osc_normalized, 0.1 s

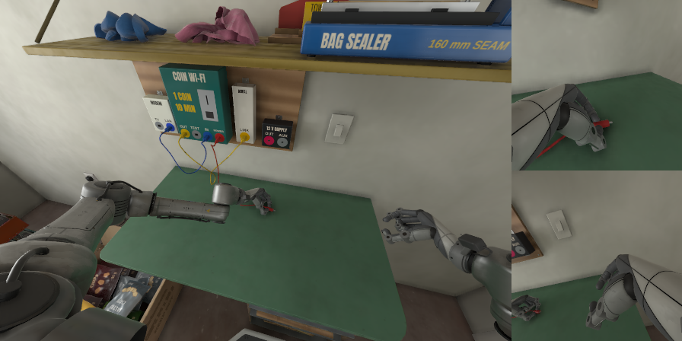R 481 -271 211, 25 70 -67, 94 -33 0, 14, tips 16 29 122, 18 72 124, 7 47 80, -11 44 71. L 614 71 4, -13 -63 -77, -98 21 0, 0, tips 18 -39 122, 19 -61 123, 7 -47 70, -11 -45 61. Base. Head 13 42. Camera 136 18 665, 72 17 -67, 23 -97 0

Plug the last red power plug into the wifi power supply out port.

[0.000, 0.000, 0.000, 0.000, 0.000, 0.000, 0.72, 0.000, 0.000, 0.000, 0.000, 0.000, 0.000, 0.000, 0.000, 0.000, 0.000, 0.000, 0.000, 0.001, 0.000, 0.013, 0.000, 0.000, 0.000, 1.00, 0.000, 0.000, 0.000, 0.000, 0.000, 0.000, 0.000, 0.000, 0.000, 0.000, 0.000, 0.000, 0.000, 0.000, 0.000, 0.000, 0.000]
